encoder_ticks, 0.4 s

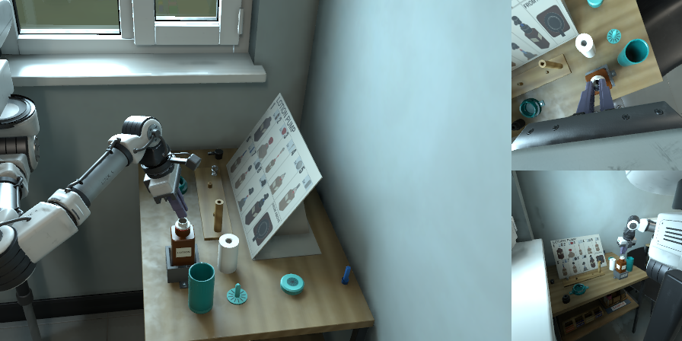R joints 83 91 -70 137 87 -92 -121, 621 -90 201, 37 -3 -93, -9 -100 0, 10. Torso joints 603. Base. Camera 630 -1057 1034, 13 80 -59, 99 -10 8
2993,3080,1252,3610,3034,1002,672,10,603,0,0,2048

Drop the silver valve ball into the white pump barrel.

2994,3084,1225,3607,3016,1024,671,8,598,0,0,2048
